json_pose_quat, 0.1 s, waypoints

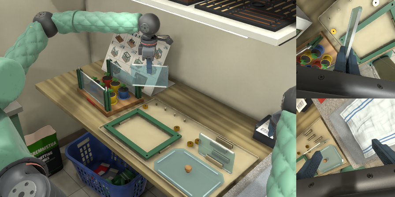R 679 -558 308, 31 14 -94, -27 -94 -23, 110. L 755 121 251, 2 1 -100, -72 -69 -2, 3. Base. Camera -43 -835 920, 53 64 -55, 77 -64 0
{"right": {"position": [0.679, -0.558, 0.308], "rotation": [0.097, -0.973, 0.152, -0.146], "gripper": 0.110}, "left": {"position": [0.755, 0.121, 0.251], "rotation": [0.010, -0.919, 0.394, -0.005], "gripper": 0.003}, "base": [0.000, 0.000, 0.000]}

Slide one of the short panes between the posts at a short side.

{"right": {"position": [0.679, -0.559, 0.308]}, "left": {"position": [0.741, 0.250, 0.252], "rotation": [0.006, -0.968, 0.252, -0.002], "gripper": 0.000}}
